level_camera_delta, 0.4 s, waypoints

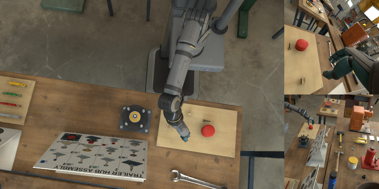R 170 1003 82, 0 100 0, 54 0 -84, 36, tips 12 15 104, 18 64 105, 4 63 106. Base. Camera 1172, 1 97 23, 100 -1 0

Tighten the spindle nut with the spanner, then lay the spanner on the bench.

R500500499500500500501t500499500i500500500m500500500 B522581500
